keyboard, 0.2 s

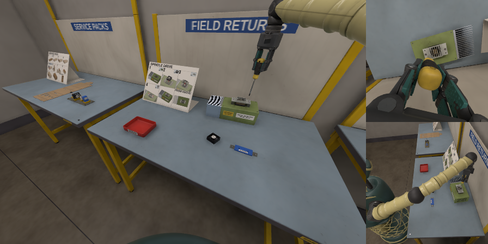R 406 162 713, -1 100 0, -59 -1 80, 31. Base. Camera 476, 0 59 81, 100 0 0

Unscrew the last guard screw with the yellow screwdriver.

> a7 r8 w2 e22 x13
